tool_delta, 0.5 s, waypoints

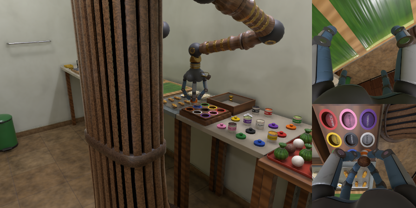R 222 463 1408, 0 100 0, -99 0 17, 37, tips 0 -28 178, 28 0 178, 0 28 178, -28 -1 178. L -155 418 1959, 0 100 0, 71 0 -70, 195, tips 0 110 179, 110 0 179, 0 -110 179, -110 0 179. Base. Camera 581, -1 34 94, 100 2 0

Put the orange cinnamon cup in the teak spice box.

R497525505500500500486t500512494i481500491m500481491r520501490 L500500500 B500500500
